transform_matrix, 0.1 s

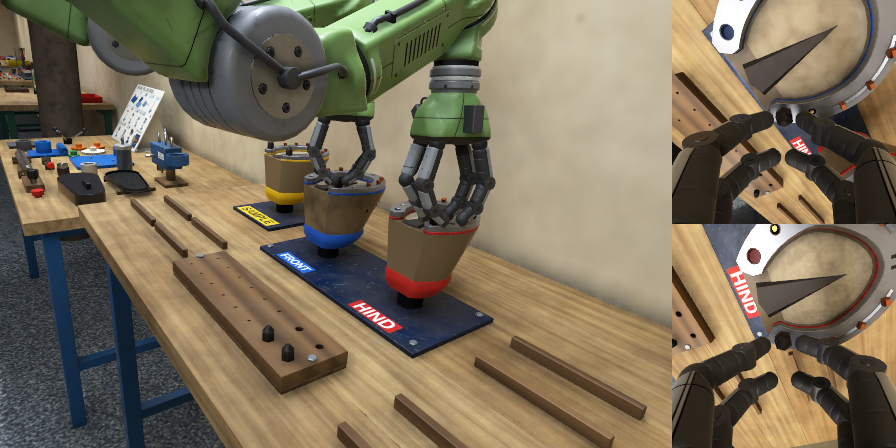R 521 -160 167, -3 -10 -99, 96 -29 0, 21, tips 18 -19 146, 18 18 146, -18 14 145, -18 -14 145. L 511 49 167, -7 -9 -99, 83 -56 -1, 18, tips 20 17 145, 18 -17 146, -18 -10 143, -18 9 143. Base. Camera 58 -527 346, 58 74 -33, 80 -60 6
right matrix: 0.284 0.958 -0.031 0.521 0.953 -0.285 -0.104 -0.160 -0.108 0.000 -0.994 0.167; gripper: 0.021; thumb: 0.018 -0.019 0.146; index: 0.018 0.018 0.146; middle: -0.018 0.014 0.145; ring: -0.018 -0.014 0.145
left matrix: 0.556 0.828 -0.071 0.511 0.823 -0.561 -0.091 0.049 -0.115 -0.008 -0.993 0.167; gripper: 0.018; thumb: 0.020 0.017 0.145; index: 0.018 -0.017 0.146; middle: -0.018 -0.010 0.143; ring: -0.018 0.009 0.143
base: 0.000 0.000 0.000

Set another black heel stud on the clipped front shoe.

right matrix: 0.174 0.985 -0.020 0.519 0.980 -0.175 -0.098 -0.164 -0.100 -0.003 -0.995 0.181; gripper: 0.022; index: 0.018 0.019 0.147; middle: -0.018 0.017 0.146; ring: -0.018 -0.019 0.146
left matrix: 0.542 0.838 -0.070 0.506 0.833 -0.546 -0.092 0.045 -0.115 -0.009 -0.993 0.180; gripper: 0.020; thumb: 0.019 0.018 0.146; index: 0.018 -0.018 0.147; middle: -0.018 -0.017 0.146; ring: -0.018 0.017 0.146
